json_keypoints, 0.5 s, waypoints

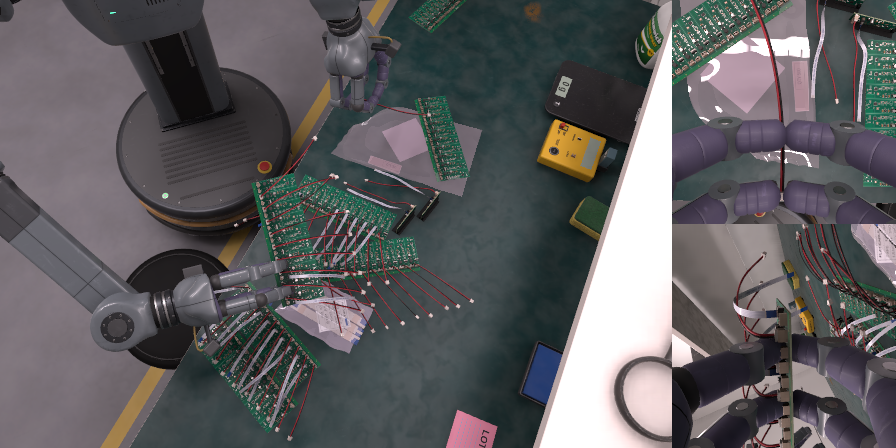R 774 113 158, 0 99 -14, -37 -13 -92, 0, tips 22 -6 175, 22 9 175, -22 10 174, -22 -6 174. L 478 374 162, 23 19 -95, 71 -70 3, 0, tips 22 9 156, 22 -8 156, -22 -11 156, -22 9 157. Camera 1043 115 1006, -36 13 -92, 32 95 1
{"right": {"points": [774.3, -5.3, 174.5, 778.1, 114.8, 166.8, 770.8, 112.2, 148.4], "thumb": [22.1, -6.3, 174.5], "index": [22.1, 9.2, 174.8], "middle": [-22.1, 9.7, 173.9], "ring": [-22.1, -6.3, 174.0]}, "left": {"points": [450.2, 351.6, 276.6, 484.9, 367.5, 162.4, 470.7, 381.5, 161.8], "thumb": [22.1, 8.6, 155.6], "index": [22.1, -7.6, 155.7], "middle": [-22.1, -11.0, 156.4], "ring": [-22.1, 9.3, 156.6]}}

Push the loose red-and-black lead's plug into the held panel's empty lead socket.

{"right": {"points": [774.4, -5.2, 174.4, 778.3, 114.9, 166.8, 770.9, 112.3, 148.3], "thumb": [22.1, 32.3, 146.5], "index": [22.1, -45.7, 126.9], "middle": [-22.1, -42.2, 132.9], "ring": [-22.1, 43.8, 132.9]}, "left": {"points": [440.9, 337.5, 302.3, 496.4, 332.3, 195.6, 492.1, 351.8, 194.3], "thumb": [22.1, 6.6, 154.3], "index": [22.1, -5.6, 154.7], "middle": [-22.1, -7.0, 154.3], "ring": [-22.1, 5.3, 154.5]}}
